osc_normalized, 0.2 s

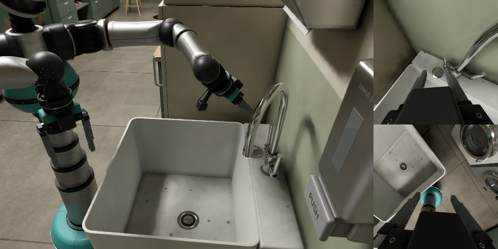R 374 -45 516, 0 0 -100, 0 -100 0, 80. L 512 453 513, 14 67 -73, 98 -20 0, 46. Camera 949 -153 971, -63 52 -58, 64 77 0

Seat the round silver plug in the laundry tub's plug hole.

[0.000, 0.000, -0.119, 0.000, 0.000, 0.000, -1.00, 0.001, -0.001, -0.120, 0.000, 0.000, 0.000, -0.16]
